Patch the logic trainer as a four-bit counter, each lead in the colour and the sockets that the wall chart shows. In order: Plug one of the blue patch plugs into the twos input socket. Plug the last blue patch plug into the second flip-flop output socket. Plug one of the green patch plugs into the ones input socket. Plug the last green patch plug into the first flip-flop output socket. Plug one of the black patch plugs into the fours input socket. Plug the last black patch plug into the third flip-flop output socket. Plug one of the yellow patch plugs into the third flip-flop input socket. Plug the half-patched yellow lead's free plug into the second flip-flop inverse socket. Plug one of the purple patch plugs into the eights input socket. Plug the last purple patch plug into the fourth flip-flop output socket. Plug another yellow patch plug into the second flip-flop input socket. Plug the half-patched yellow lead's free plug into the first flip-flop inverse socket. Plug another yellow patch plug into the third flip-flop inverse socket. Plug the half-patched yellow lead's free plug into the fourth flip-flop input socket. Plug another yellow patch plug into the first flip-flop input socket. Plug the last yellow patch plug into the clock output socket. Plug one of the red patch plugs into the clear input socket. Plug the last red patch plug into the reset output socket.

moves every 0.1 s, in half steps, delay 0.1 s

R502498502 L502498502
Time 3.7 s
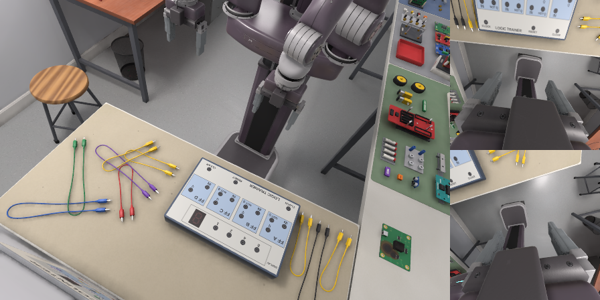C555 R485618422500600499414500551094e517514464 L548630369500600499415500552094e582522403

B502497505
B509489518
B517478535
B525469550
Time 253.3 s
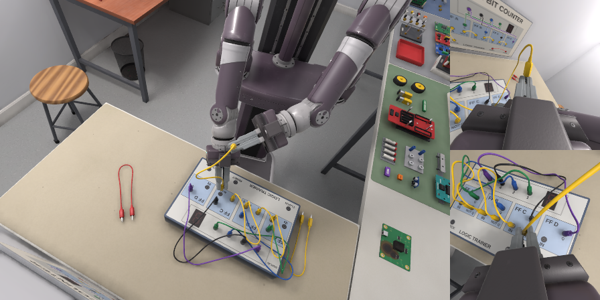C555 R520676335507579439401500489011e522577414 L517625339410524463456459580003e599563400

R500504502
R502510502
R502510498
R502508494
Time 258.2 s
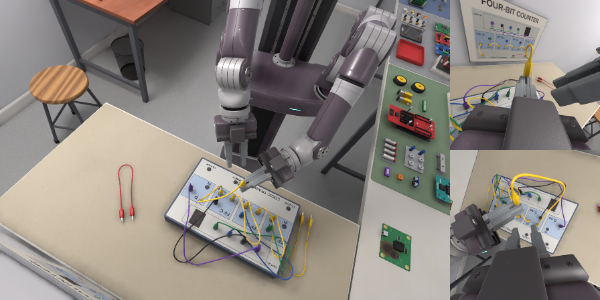C555 R526638336516589458401512488026e523552419 L526644321414520453450486585003e598580388

R508466496506498498500 L502498502
hold
hold
hold
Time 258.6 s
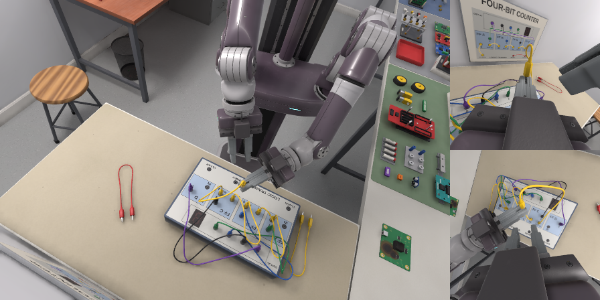C555 R527632335517591462402513488026e524552420 L526644321414520453450486585003e598580388

hold
R504502488500500498500
R504506472
R506508456500502498500
R508510450
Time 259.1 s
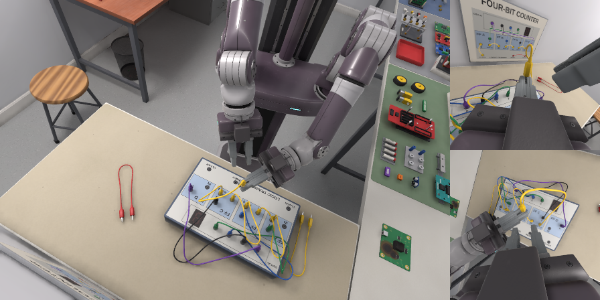C555 R527633332518591462402514488026e523553417 L526644322414520453450486585003e598580389

R508510454498500498500
R506508462
R504506470
R504504476
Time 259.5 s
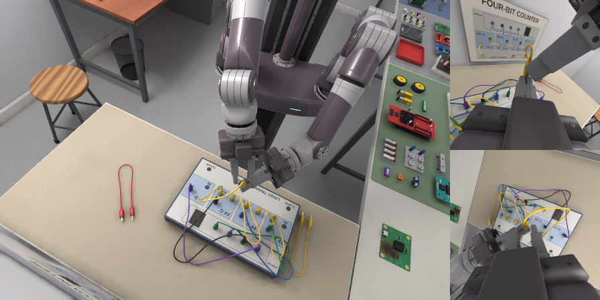C555 R528635323519591462402516488026e523557408 L526644321414521453450486585003e598580389

R504502486
hold
hold
hold
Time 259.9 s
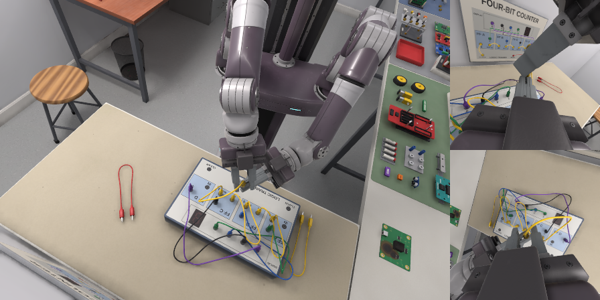C555 R529636318519590462402516488026e523559404 L526644321414521453450486585003e598580389

hold
R500498502500500500474
hold
hold
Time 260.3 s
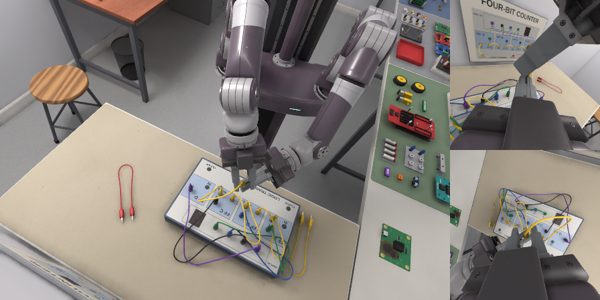C555 R529636318519590462402516488026e523559405 L526644322414520453450486585003e598580389

R502498502
hold
hold
L500498502498500500532
hold
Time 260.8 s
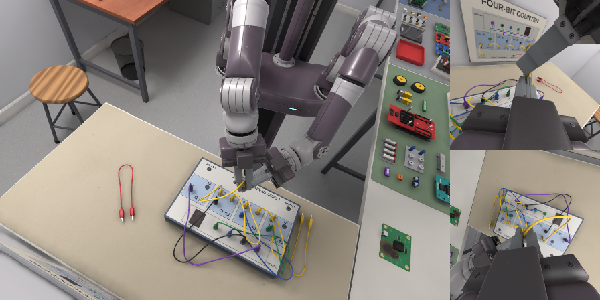C555 R529636318519590462402515488011e523559405 L526644321414521453450486585005e598580389

L500498502500500500500
hold
L510498508502500496500
L528500516506500488500
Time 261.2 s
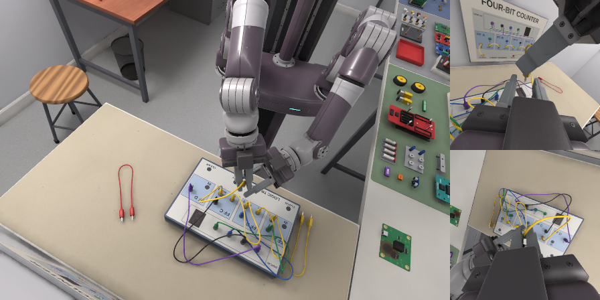C555 R529636318519590462402516488011e523559404 L526644322414521453450486585035e598580389

L546498518510498482500
L562500514514496480500
R496502510498502502500 L582500502516492476500
R488508522496504502500 L602500492520488472500
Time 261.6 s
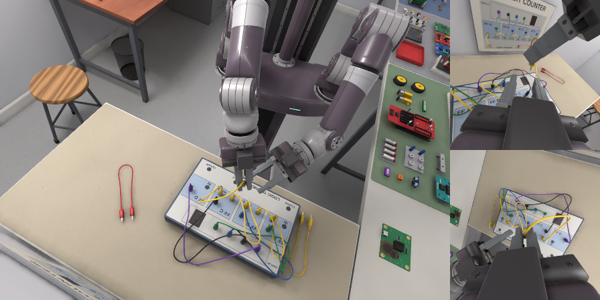C555 R529636318519590461402516488011e523559404 L537644324419536453446486583035e603574393

R476514540492504504500 L618500486522486470500
R464524560488506508500 L628502484522482468500
R456532576484508512500 L630504486522480468500
R450536586482510512500 L630506488522480470500
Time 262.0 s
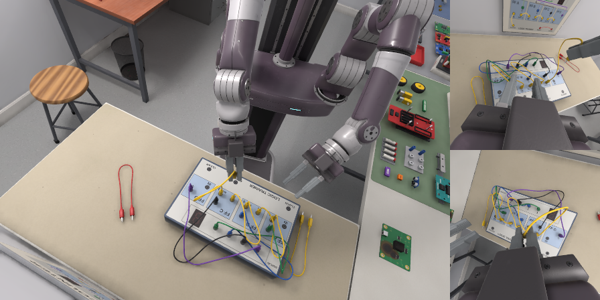C555 R523641328514588454401511491011e522556412 L563645321435559452434487574035e612564397

R448538586484510510500 L630510488522478472500
R450540578486508510500 L626512490522478476500
R460546562488508510500 L628514492522476476500
R474552540492506508500e500538522 L628516492520476476500
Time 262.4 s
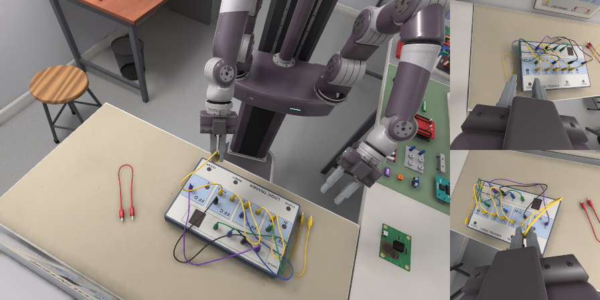C555 R512649344504582442400503497011e522554425 L590647318455577455422490561035e618558397

R486558520 L626514492518476476500
R494562502 L616514492516476478500
R500560490 L594510494512480480500
R500554486e496546476 L570508498508486484500
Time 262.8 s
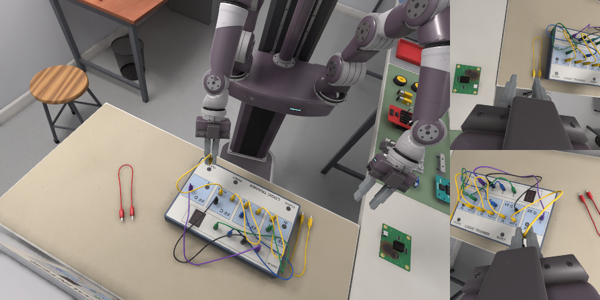C555 R510662347501580440400500498011e521563427 L616650316475588460411496546035e623557394

R500544482e496540474 L544504500504490490500e506502496
R502536478e496534474 Le502496496
R502528476e496526472 L504498502
R500524476
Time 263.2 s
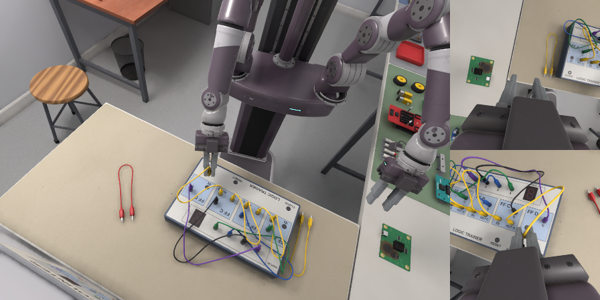C555 R510672343501580440400500499011e520572421 L623651316483590461409500541035e625557393

R500518482
R500506492
L500498504
hold
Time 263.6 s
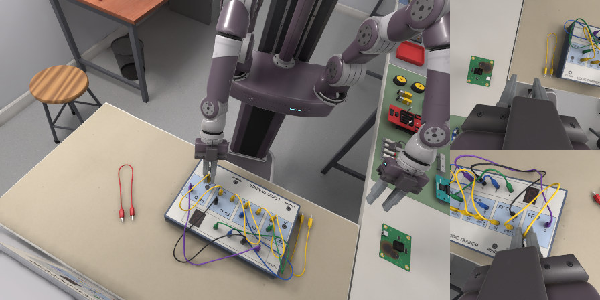C555 R510676339501580440400500499011e519576417 L623651316483590461409500541035e625557393

hold
hold
hold
R498498500
hold
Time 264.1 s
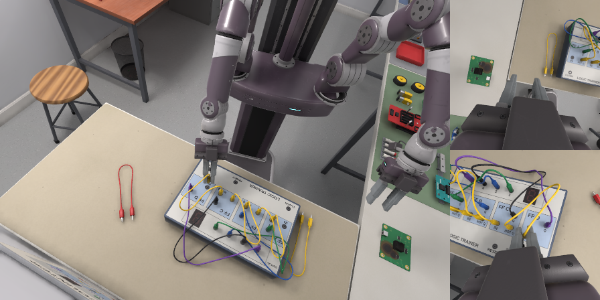C555 R510676339501580440400500498011e519576417 L624651316483590461409500541035e625557393

hold
hold
R498508504
R498516504
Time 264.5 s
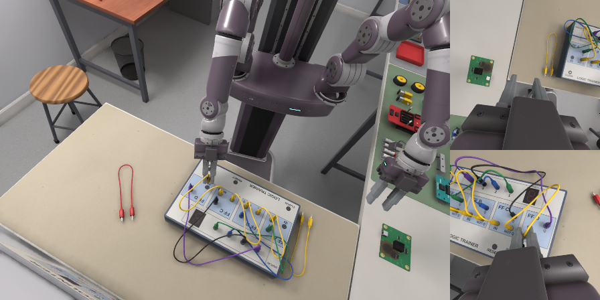C555 R509676339501580440400500498011e519576417 L624651316483590461409500541035e625557393

R498514498
R498510494
R500508492
R500506492
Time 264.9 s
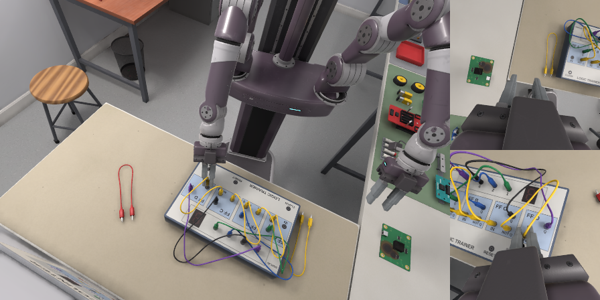C555 R509679338501580440400500498011e519579416 L623651316483590461409500541035e625557393

R500510500
R500518504
hold
R498508502
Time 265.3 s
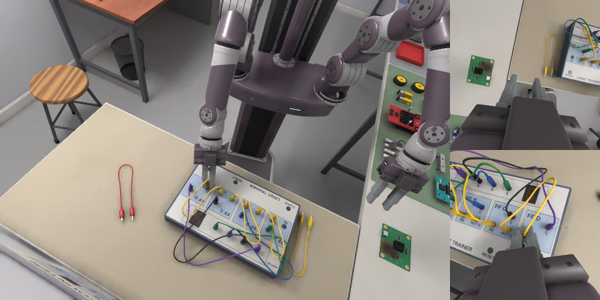C555 R509681337501580440400500498011e519582415 L624651316483590461409500541035e625557393

hold
hold
R498514500
R500524500
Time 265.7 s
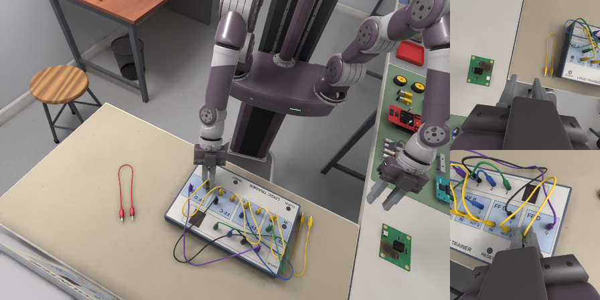C555 R509682337501580440400501498011e519582415 L624651316483590461409500541035e625557393

R500526500
R500526498
hold
hold
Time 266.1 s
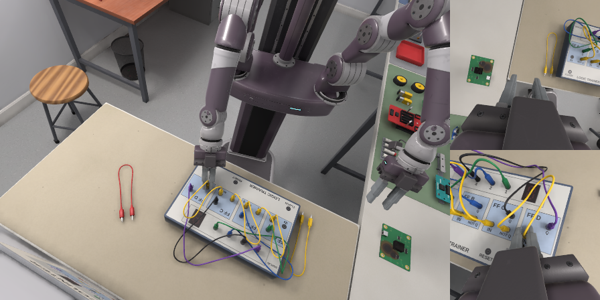C555 R509683337501579439400500499011e519585416 L624651316483590461409500541035e625557393

hold
R500510502
R500500504
R500498504
hold
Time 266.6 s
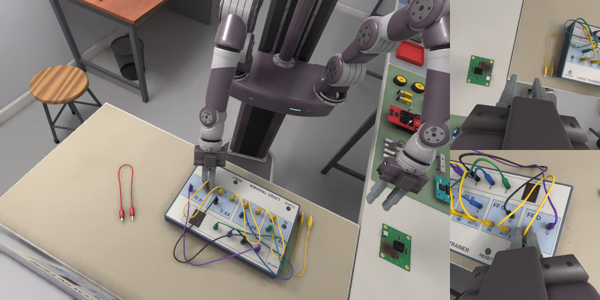C555 R509683337501580440400500498011e519584416 L624651316483590461409500541035e625557393

hold
hold
R500498504500500500513 L488510504508498498503
L476522508518496494500
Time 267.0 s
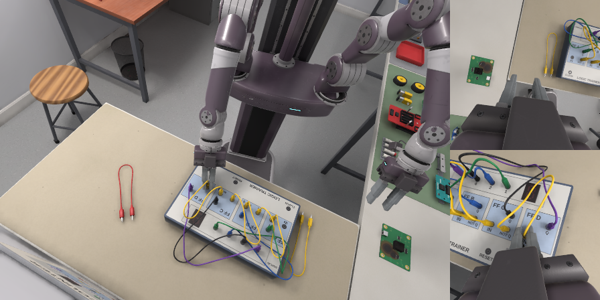C555 R509683337501580440400500498011e519584415 L624651316483590461409500541035e625557393

L460534512526496492500
R500498504 L446544514534494490500
R500488510 L434554516544490486500
R500474520 L428564518548488482500
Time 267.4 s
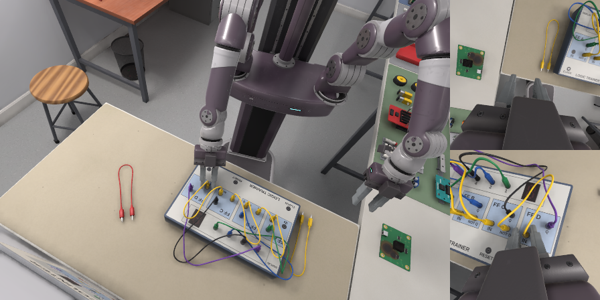C555 R509683338501580440400500499024e519584416 L615658318489597478407498537038e620561385

R500464528 L430570522544488482500
R500456534e502450520 L440574524536490484500e468542460
R500450534 L462570514524494490500
R500446534 L482562502516496496500
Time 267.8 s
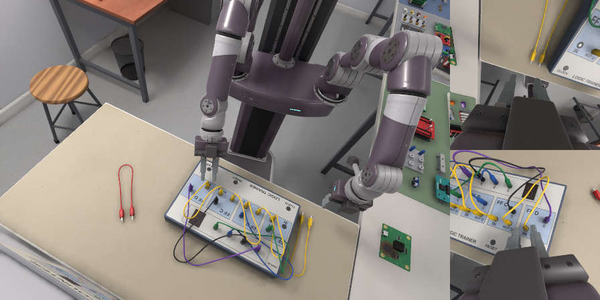C555 R509676343501580439400500499024e520576421 L601673322503599510404500529038e609574370

R500434534 L494550498
R500420536 L498534500
R500420536 L500516502
R500428530
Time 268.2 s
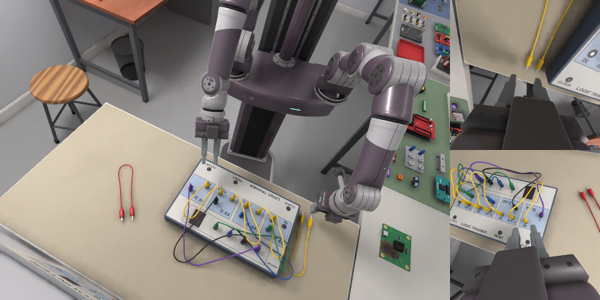C555 R509662350501580439400500499024e521563429 L598685321505598518404500527038e606583363

R500448522
R500466516
R500482508
hold
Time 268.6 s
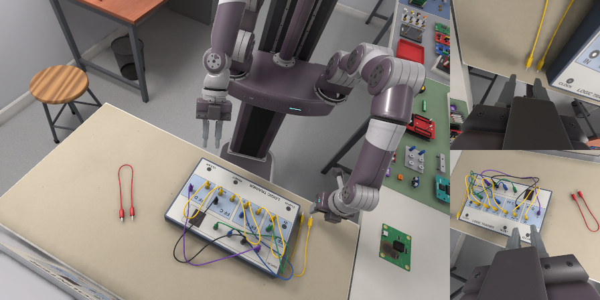C555 R509650355501580440400500499024e523553435 L598685322505598517404500527038e606583363

hold
L500514506500506500481
L500530510500510500500
L500536510500508500500
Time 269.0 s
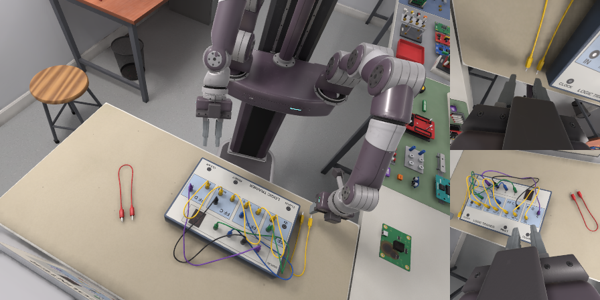C555 R509649356501580440400500499024e523552435 L598687322505598517404500529038e606584362

L500536508498508500500
L502534508
L502528508500502500500
L502524508
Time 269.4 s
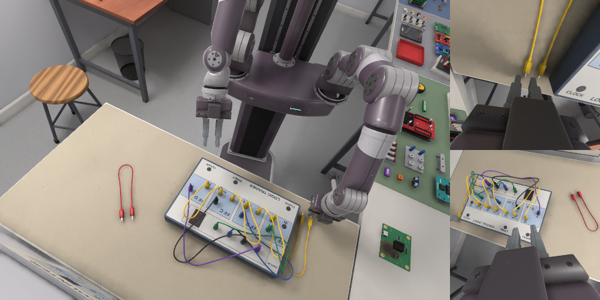C555 R509649356501580440400500498024e523552435 L598695323506598516406500534019e605588361

L502520506
L502512504
hold
hold
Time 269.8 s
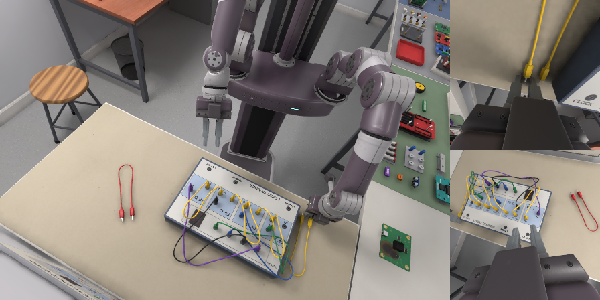C555 R509649356501580440400500498024e523552435 L598699324506598517406500534019e605590359

R516500492500500500540 L500502502500500500481
R536502482500498500540
R558506470502496500540
R574508460500496500537 L500498502
